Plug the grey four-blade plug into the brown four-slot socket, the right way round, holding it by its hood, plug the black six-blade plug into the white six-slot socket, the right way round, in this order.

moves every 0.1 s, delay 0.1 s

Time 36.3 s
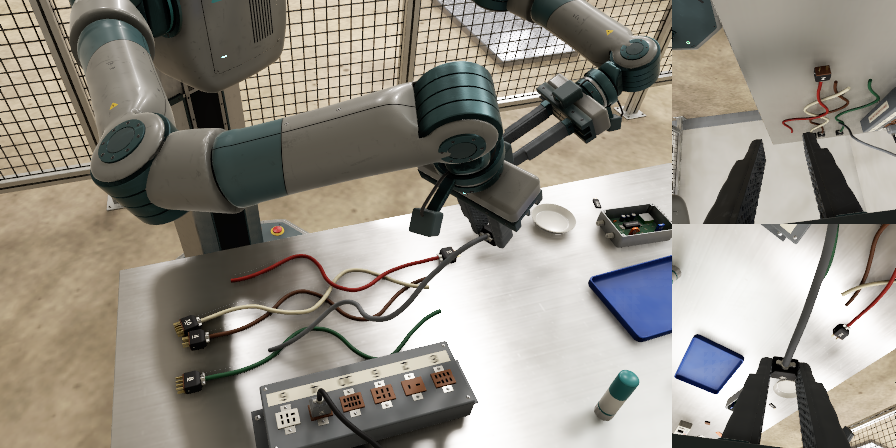C544 R548618370533589531430501571025e446588366 L567639434419553474531500405039e579593526

R447448464481478516500e506433509
R442459456480477515500e493434507
R437473448479477513500e479445502
R435483443479478512500e470458499
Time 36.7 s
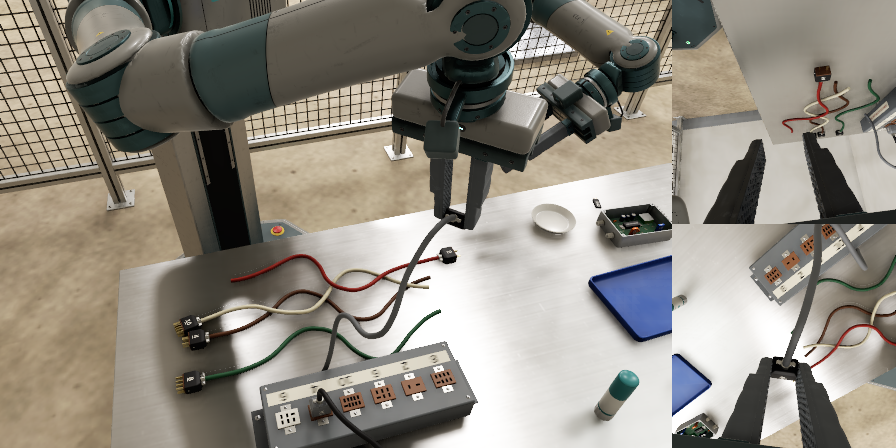C544 R531601357510598515413501549025e447565368 L567639434419553474530500405039e579593526

R435495441479479510500e461476494
R436503440479480508500
R438511442479480507500
R440518444479480505500
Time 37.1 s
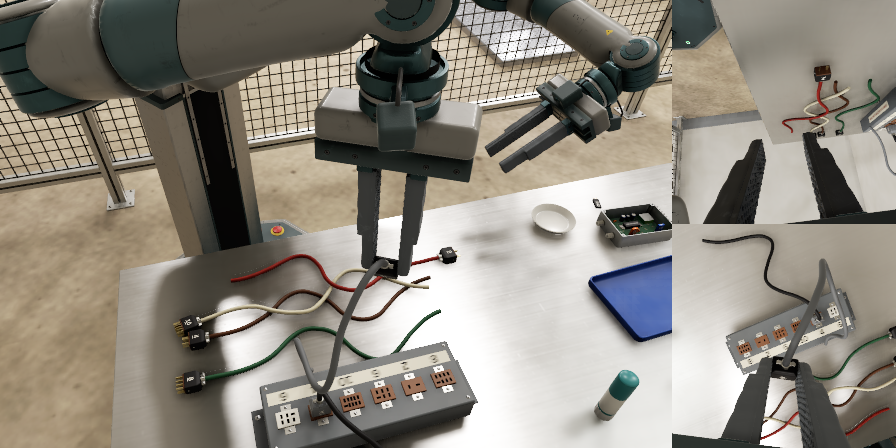C544 R509600335499600490403502524025e432554366 L567639434419553474531500405039e579593526

R443529451478479504500
R448540459477478503500
R459554476478479501500
R472564493481482500500
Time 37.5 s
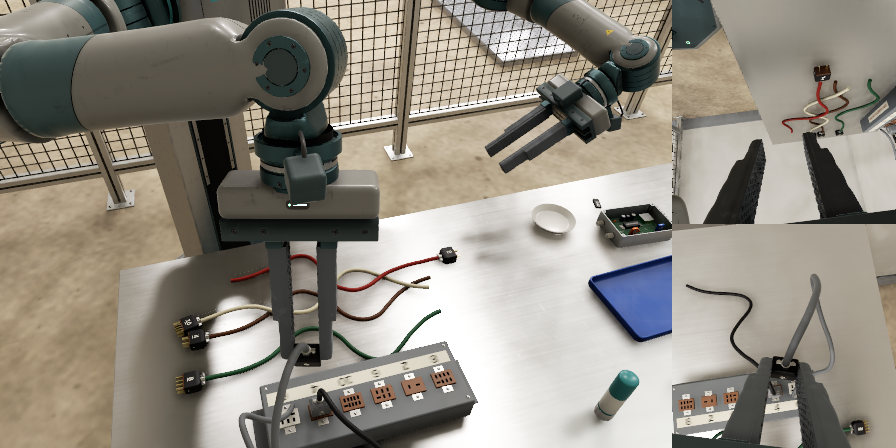C544 R490611317501593463400501498025e409560360 L567639434419553474531500405039e579593526

R484568508485485499500
R492567517488488498500
R495563522490490498500
R495557524493492498500
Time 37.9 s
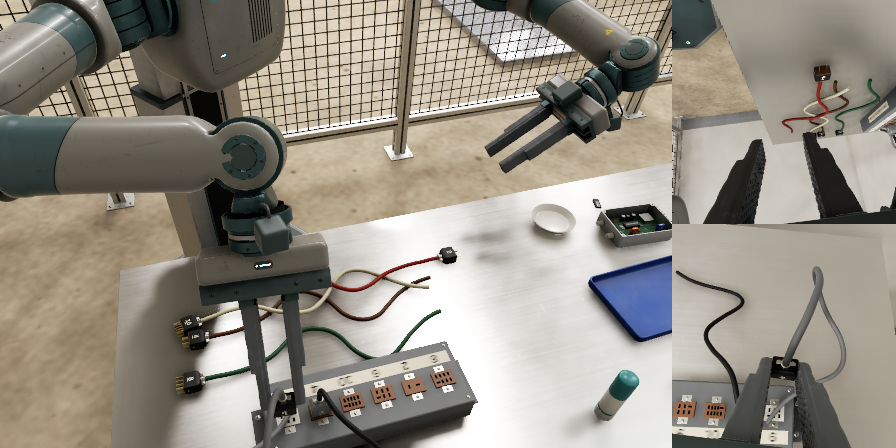C544 R484635319511584448402500480025e392573358 L567639434419553474531500405039e579593525

R495548524495495499500
R495538522498497499500
R496526518
R497517513
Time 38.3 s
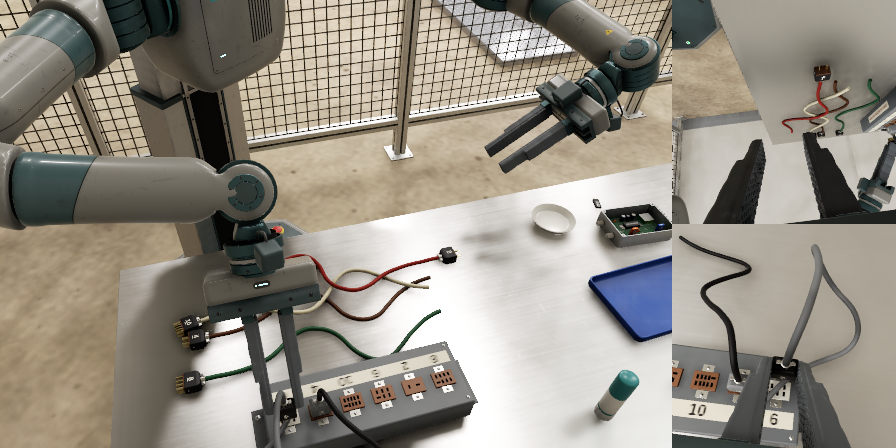C544 R482652326515581444403500474025e388581358 L567639434419553474530500405039e579593525

R499508508
R499503504
hold
hold
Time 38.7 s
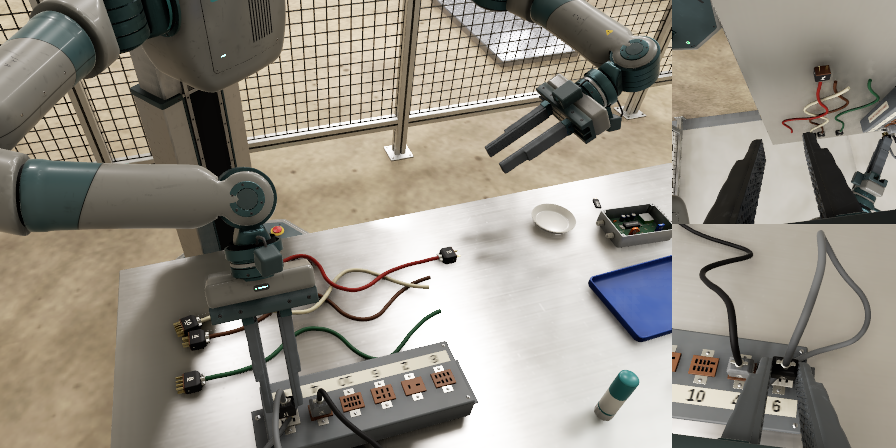C544 R481656328515581444403501474025e388583359 L567639434419553474531500405039e579593525

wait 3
R500498502
hold
hold
R498492494
R495487486
R491484471
R487486459
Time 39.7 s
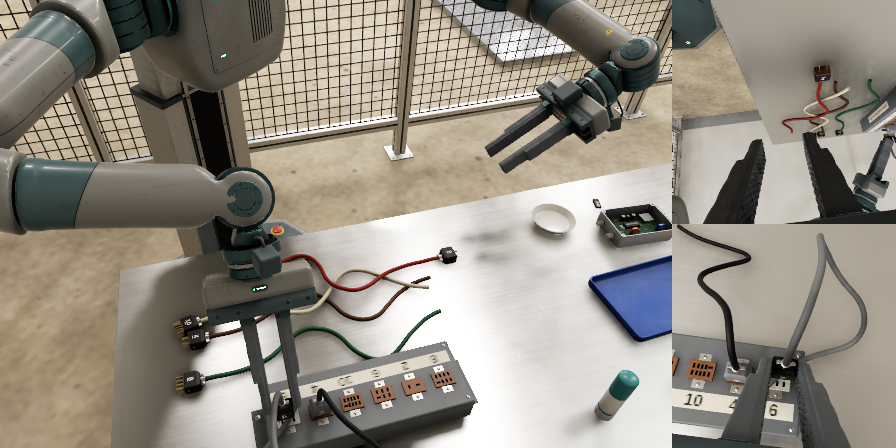C544 R481654326515581444403500474025e387583359 L567639434419553474531500405039e579593525

R483490448
R480494442
R477497440e493499502
R472500446e492498502
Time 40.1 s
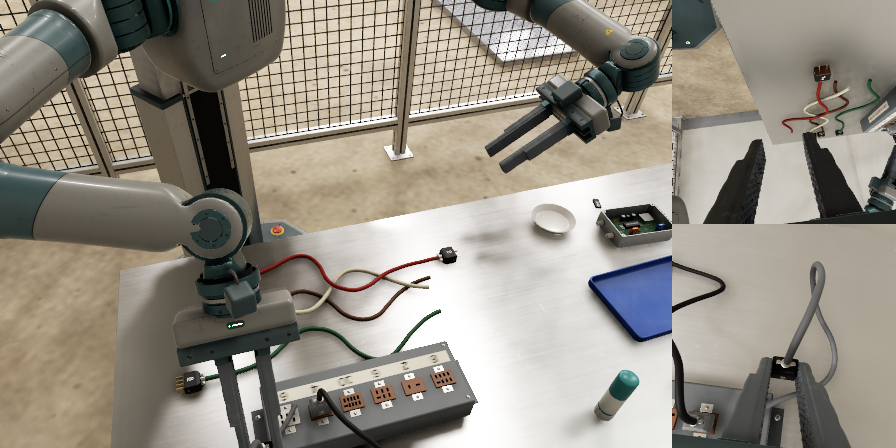C544 R476650309515582444403500474025e382582359 L567639434419553474531500405039e579593525

R464504471e480501505
R461506501
R475504531
R498499549499500500500
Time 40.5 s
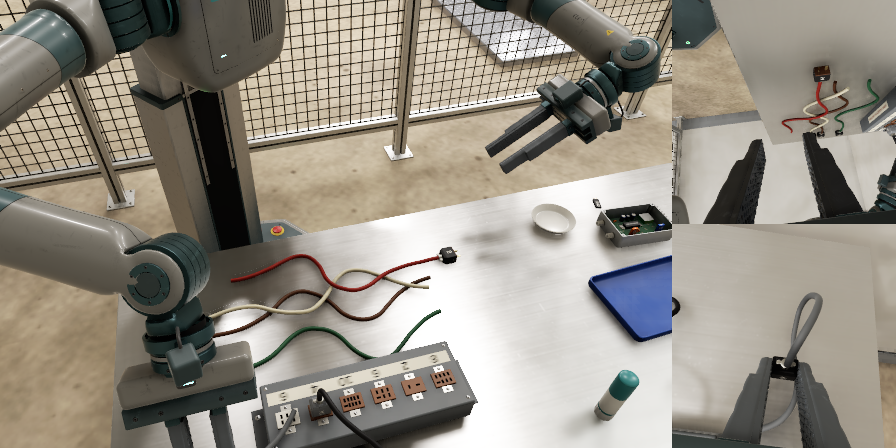C544 R467652296515582444403501474025e375582361 L567639434419553474531500405039e579593525

R521495556
R535494554
R538495549
R536498542e537498490
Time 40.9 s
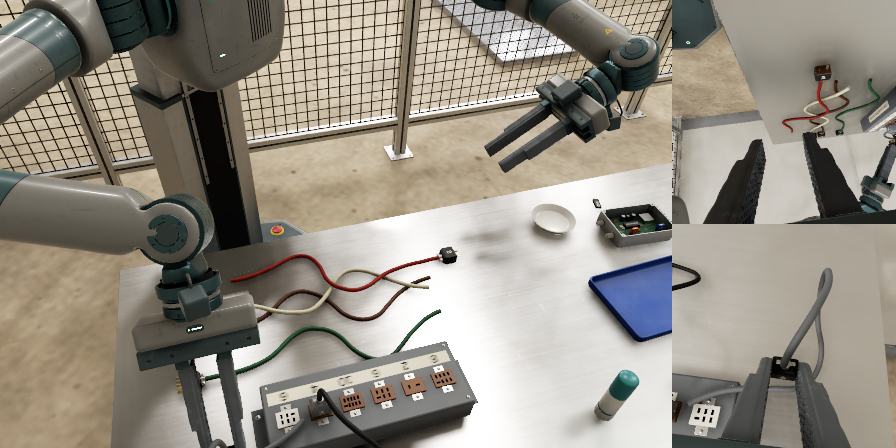C544 R468652313516581443403501474025e374583362 L567639434419553474531500405039e579593525

R529503534e534499492
R524508526499500500500e529501493
R517510518e523504496
R511508511500499500500e516504497
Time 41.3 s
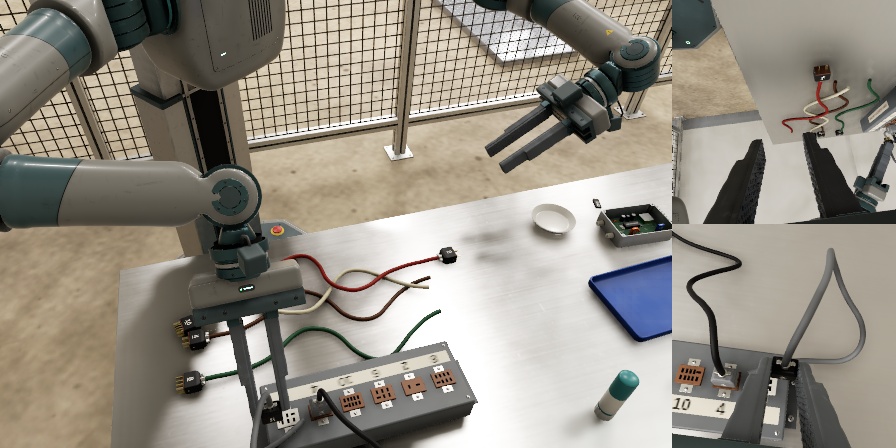C544 R479653326515581443403500474025e385582359 L567639434419553474530500405039e579593525

R506504506e509501499
hold
hold
hold
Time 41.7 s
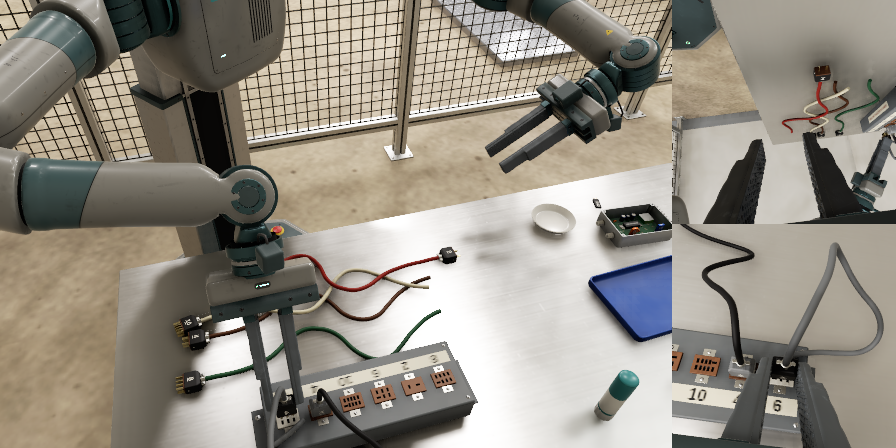C544 R482655329516581443404500474025e388583358 L567639434419553474531500405039e579593525

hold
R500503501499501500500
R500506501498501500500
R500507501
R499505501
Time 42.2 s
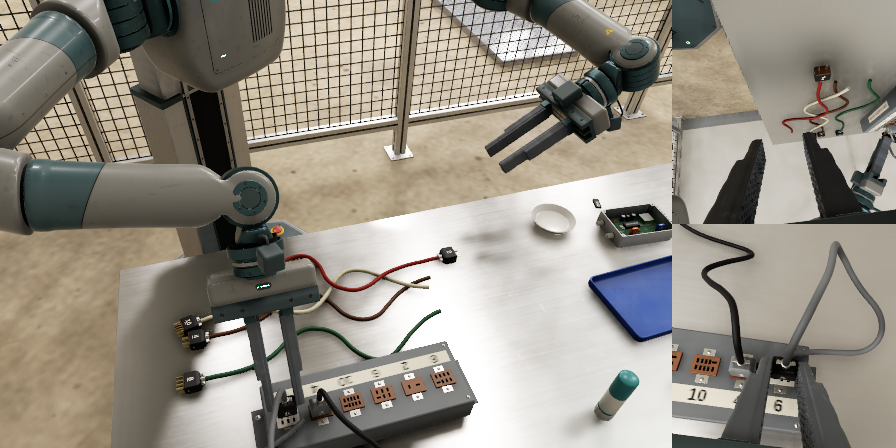C544 R482656329515580443403500474025e389583358 L567639434419553474531500405039e579593525

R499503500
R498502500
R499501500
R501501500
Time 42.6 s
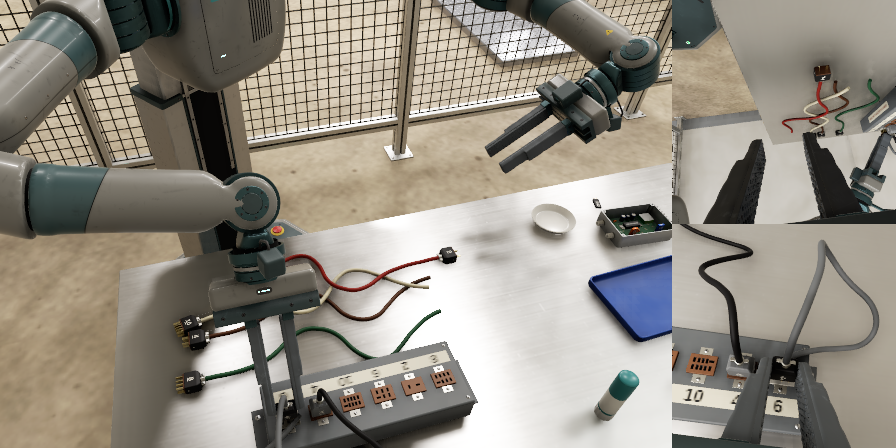C544 R482658328515580442403500474025e389584358 L567639434419553474531500405039e579593525

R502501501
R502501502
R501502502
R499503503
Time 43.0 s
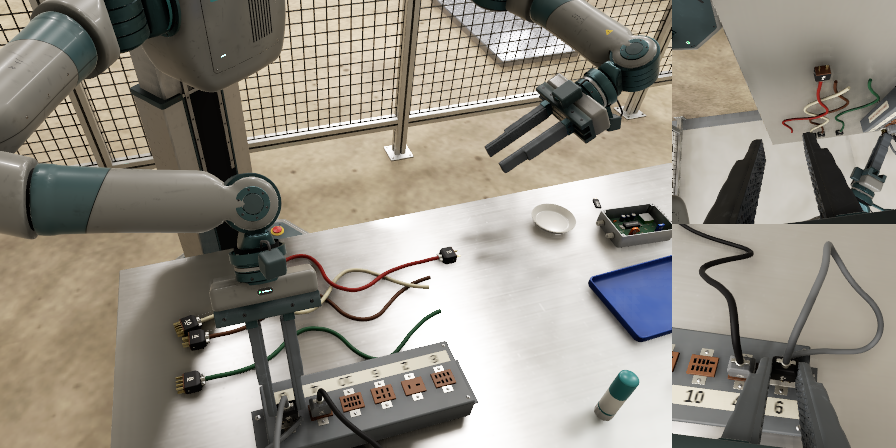C544 R482658328515580442403500475025e389584358 L567639434419553474531500405039e579593525

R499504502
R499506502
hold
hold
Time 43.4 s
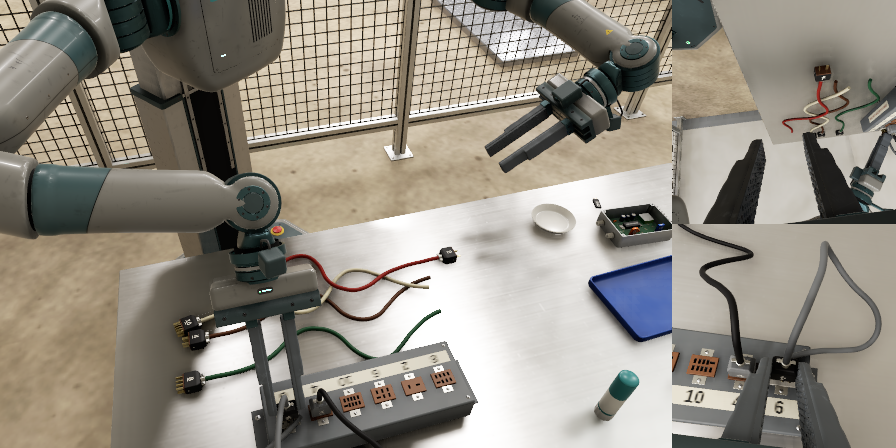C544 R482658328516579441403500475025e389585358 L567639434419553474530500405039e579593525

hold
R499501502500500500500
R499497502498500499500
R499495501495500499500
R499495501493500499500
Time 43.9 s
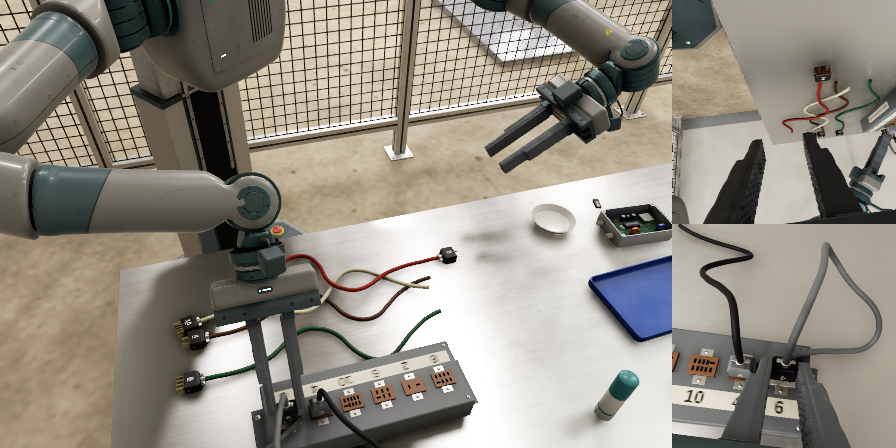C544 R482658328516578440403500475025e389585358 L567639434419553474531500405039e579593525

R499495502493500498500
R499496502494500498500
hold
R500500501
